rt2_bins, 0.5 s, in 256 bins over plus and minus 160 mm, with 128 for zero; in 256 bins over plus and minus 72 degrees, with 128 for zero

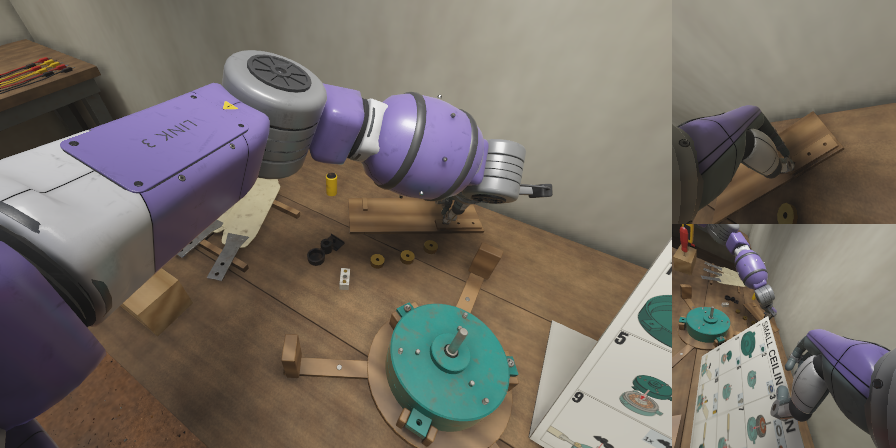R 463 -332 322, 0 0 -100, 61 79 0, 16, tips 17 25 106, 17 69 108, 6 44 74, -10 40 66. L 655 99 41, 4 2 -100, -84 -55 -5, 0, tips 15 -36 125, 16 -57 126, 7 -44 64, -10 -42 58. Base. Head 32 47. Camera 161 43 491, 58 36 -73, 53 -85 0

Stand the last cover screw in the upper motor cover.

0 128 128 128 128 128 128 212 128 128 128 128 128 128 128 128 128 128 128 128 128 128 141 128 128 128 255 128 129 129 128 128 128 128 128 129 128 128 128 128 128 128 128 128
